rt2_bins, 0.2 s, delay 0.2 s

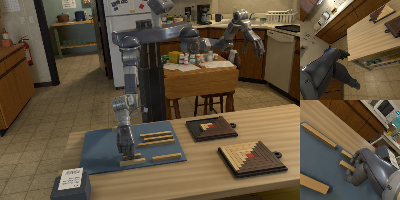R 637 -451 20, 0 4 -100, 96 -29 -1, 11, tips 18 28 107, 18 65 108, 7 43 74, -10 40 66, -21 39 60. L 393 432 284, 0 0 -100, -100 0 0, 96, tips 15 12 123, 21 -106 124, 4 -106 125, -13 -107 122, -28 -104 102. Base. Camera 1614 -761 696, -85 36 -38, 42 90 -8

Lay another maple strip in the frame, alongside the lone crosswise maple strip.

0 128 128 128 128 128 128 230 128 130 128 128 126 128 128 128 128 128 128 128 128 128 128 128 128 128 128 128 128 0 128 128 128 128 128 128 128 128 128 128 128 128 128 128 128 128 128 128
